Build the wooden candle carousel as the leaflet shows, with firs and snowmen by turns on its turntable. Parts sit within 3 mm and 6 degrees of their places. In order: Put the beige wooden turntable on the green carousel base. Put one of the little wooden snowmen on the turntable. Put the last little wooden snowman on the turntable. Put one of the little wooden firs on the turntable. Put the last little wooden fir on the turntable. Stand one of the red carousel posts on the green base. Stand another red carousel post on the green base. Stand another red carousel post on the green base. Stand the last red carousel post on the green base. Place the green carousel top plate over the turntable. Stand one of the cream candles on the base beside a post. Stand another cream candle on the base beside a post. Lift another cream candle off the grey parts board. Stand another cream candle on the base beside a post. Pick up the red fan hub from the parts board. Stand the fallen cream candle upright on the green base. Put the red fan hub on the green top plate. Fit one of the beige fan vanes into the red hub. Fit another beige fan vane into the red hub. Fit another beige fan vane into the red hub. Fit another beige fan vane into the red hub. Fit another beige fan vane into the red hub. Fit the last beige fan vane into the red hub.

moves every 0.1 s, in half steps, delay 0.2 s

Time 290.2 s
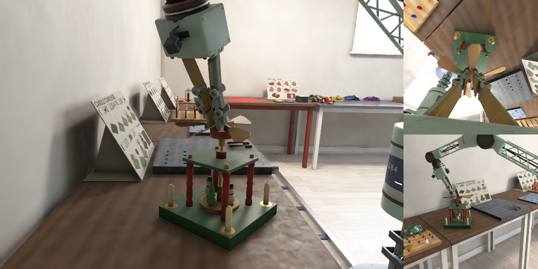C513 R509531423528591532424500565014e588429449

R496474496
R496458496
R496450502500502500500
R504452524500504500500
R513466549502506500500
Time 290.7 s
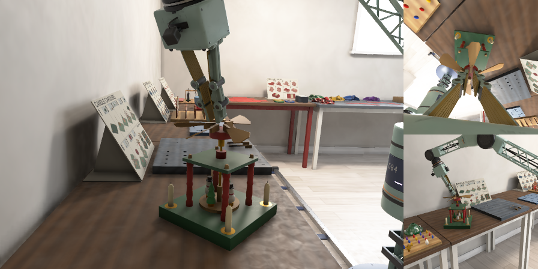C513 R508524422527591532424500566014e588427450

R522482576502508500500
R528500594500512500500
R533510603500514498500
R533514605500514498500
R531522601500514500500
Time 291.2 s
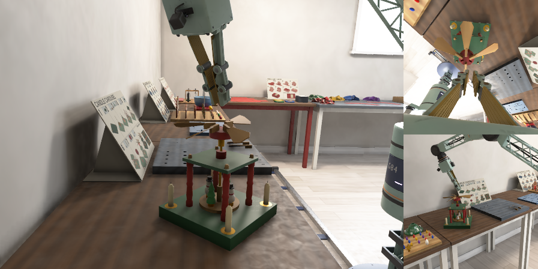C513 R513520440529591531430499571014e593412463

R533524601500516500500
R533526601502516500500
R531528601502516500500
R533528601502518500500
R533528603500518500500
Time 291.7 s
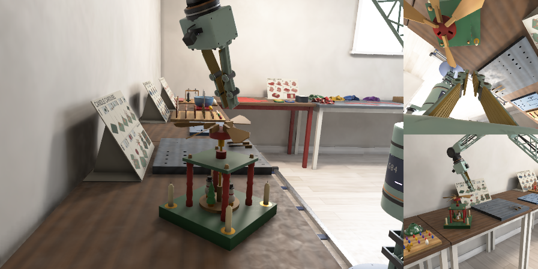C513 R522526467534590526441499580014e596401480

R533530601502518500500
R533532601502518500500
R530532599502520500500
R533532601502520500500
R532534599502518500500
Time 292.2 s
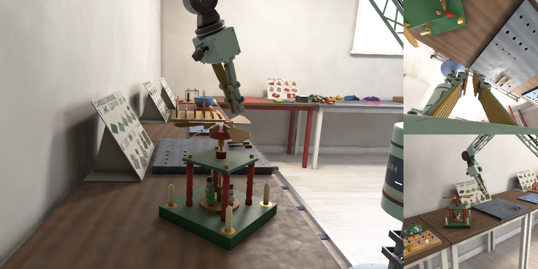C513 R531535495538590520456499590014e598395497

R532534599502518500500
R532534599502518500500
R530536599502516500500
R532536599502516500500
R532536599504516502500
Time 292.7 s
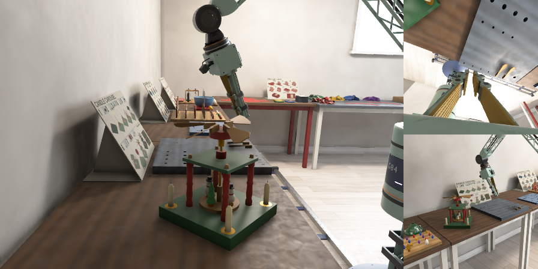C513 R540544522541590513473499596014e597394514

R532538597504514502500
R532540597502514500500
R530542597502512500500
R530544595504510500500
R527544586504510502500
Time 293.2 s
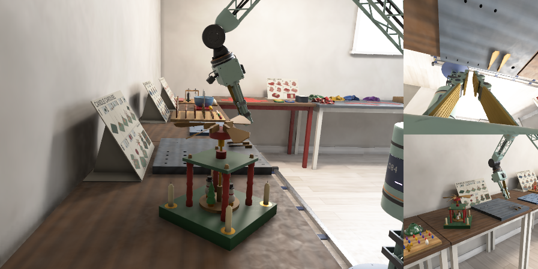C513 R548553545543590508486498599014e596396529

R524546572502508502500
R517546550502504500500
R509542529504502500500
R501532512
R500518502
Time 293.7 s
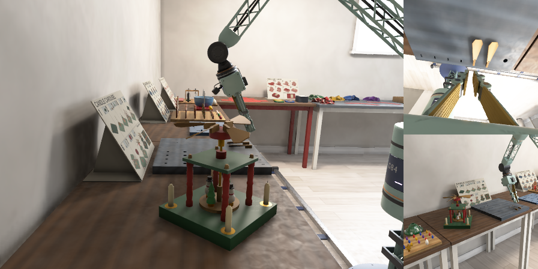C513 R555567567544590503495499600014e593403546

hold
R500502500
hold
hold
R500510500500500500503
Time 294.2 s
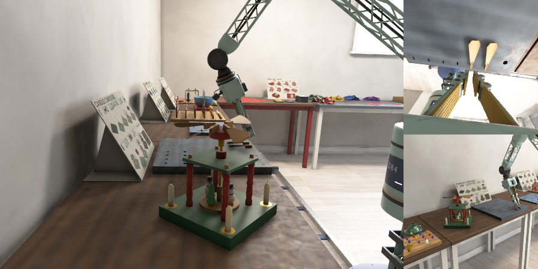C513 R555571568544590505495497600014e592404545

R500524500500498500500
R500540500
R500544498
R500538500
R500524500500500502500
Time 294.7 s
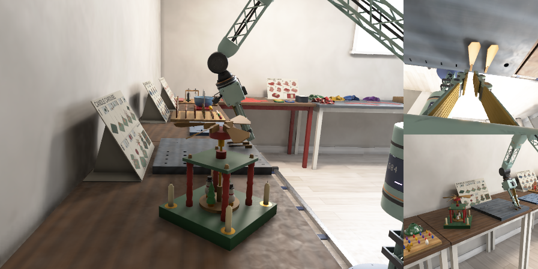C513 R555575568544590505494497600017e589407546

R500508500
hold
hold
hold
R500502500500500500483
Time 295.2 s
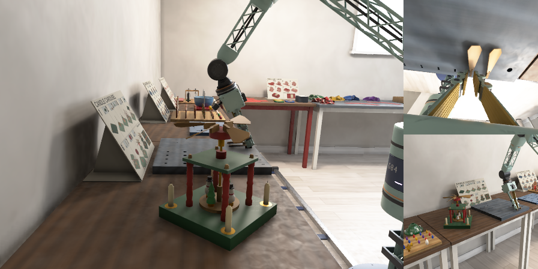C513 R555581568544590505494497600017e587411546

hold
R500500498
hold
hold
hold
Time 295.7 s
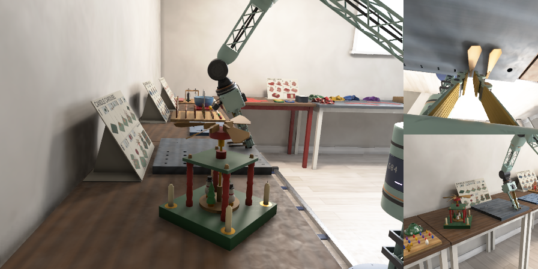C513 R555581568543590505494497600017e587411546

hold
hold
R500500500
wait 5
R500494500
R500482500
R500464496500502500500
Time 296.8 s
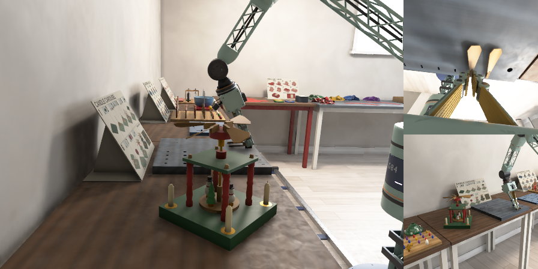C513 R555581568543590505494497600007e587410546

R497446486500504500500
R491440467500508500500
R480442442500512500500
R472446420498518498500
R470448409498522498500
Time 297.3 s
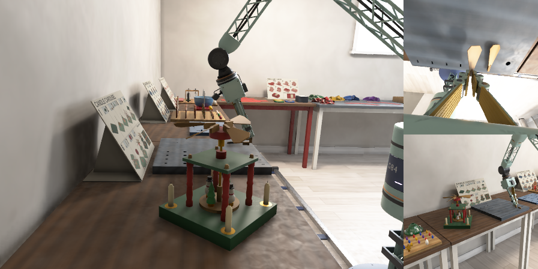C513 R553569563542591504499496600007e592404544

R468452403496524498500
R468454401496528498500
R466458401496530500500
R467458399494532501500
R467458397494532501500
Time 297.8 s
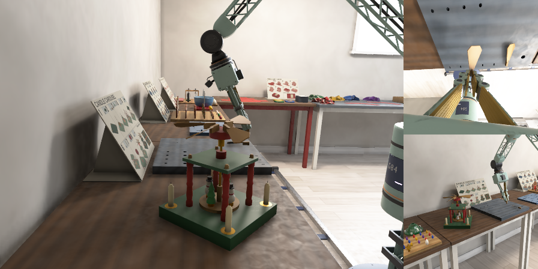C513 R545556538542591496519495598007e594398531

R465460399494534501500
R467460399496536500500
R465460399496536502500
R465462397494536503500
R465462397494536503500
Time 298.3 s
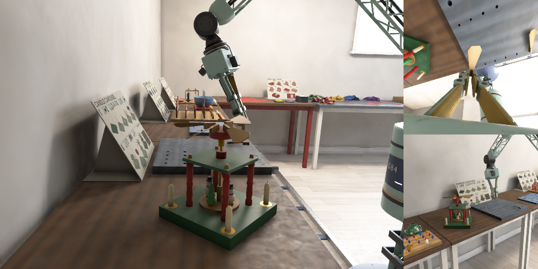C513 R535543509537591483550496587007e597394519

R465462399496536502500
R465462397496536502500
R465464397496534502500
R465464397496534502500
R465466397496532502500
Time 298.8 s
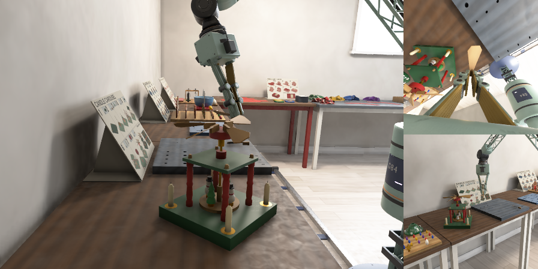C513 R527534484530592473572497569007e600391512

R465466397496530502500
R465466395496528502500
R465468395496526504500
R466476401496524504500
R468482409496520502500
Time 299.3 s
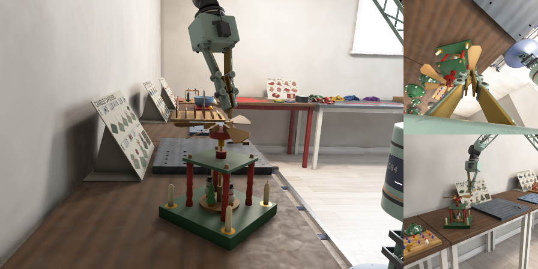C513 R518524454520592467589497546007e603390498

R474494424496516502500
R480506442496512502500
R486516461
R492522483496504502500
R498518496
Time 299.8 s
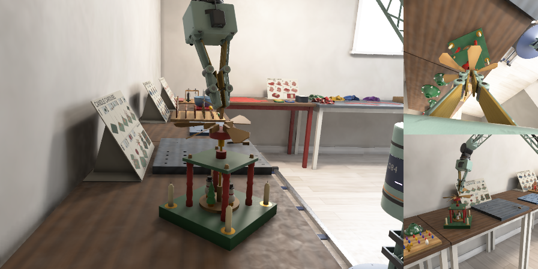C513 R512523437515592464594498535007e603392490

hold
hold
hold
hold
R498502498502500498500
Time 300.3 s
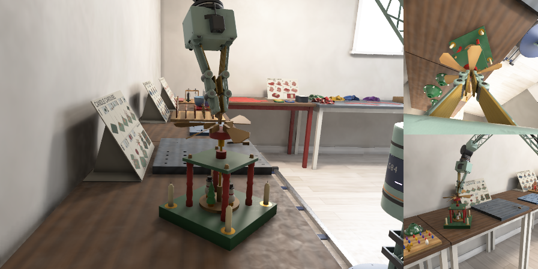C513 R511525435514592463594500533007e602393490

R496506496
R495510494502502498500
R498510496500502498500
R500510498
R500512500
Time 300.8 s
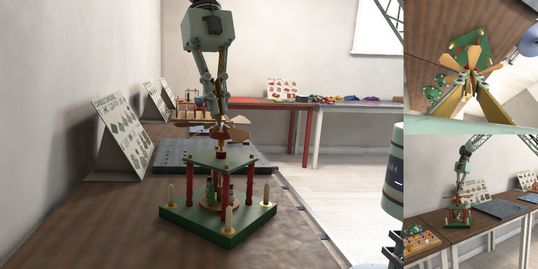C513 R511527435515592464594498533007e600394489

R500512502
R500512502
R500510500
R500510500
R500510500
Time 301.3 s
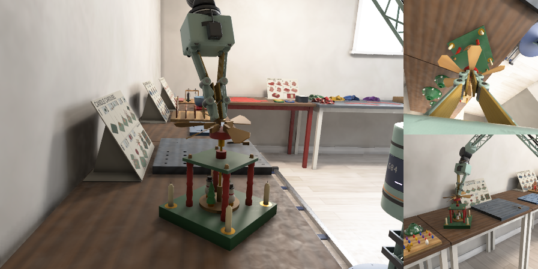C513 R511530435515592463595498533007e599395489

hold
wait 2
R500502500500500500510
R500502500500500500507
hold
hold
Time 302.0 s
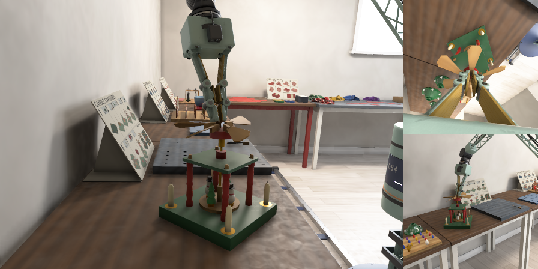C513 R511531435515592463594498533007e599396489

hold
R498490502
R498478504
R499462512500498500500
R502454520500496500500
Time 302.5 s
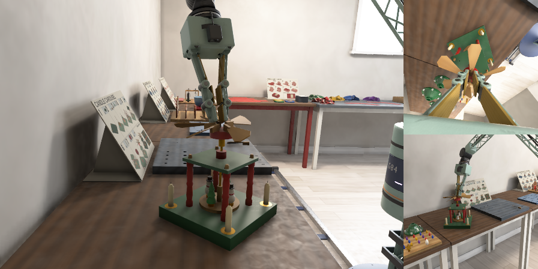C513 R510530435515592463595498533014e599395489

R508466541500494500500
R517484565500490500500
R523504586500486498500
R529512602500482498500
R533520607500478498500
